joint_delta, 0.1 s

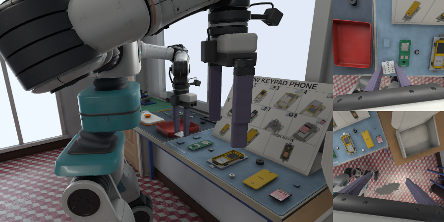R joints 118 89 -95 123 -77 109 -144, 312 -400 1033, 0 0 -100, 0 -100 0, 128. L joints 81 29 -100 127 -105 83 -43, 295 78 837, 0 0 -100, 61 -79 0, 43. Torso joints 358. Base. Camera 171 -805 1187, 7 96 -28, 100 -8 -3

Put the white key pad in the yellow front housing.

R500500500499500500500500 L522460531459545517481496 B500500500
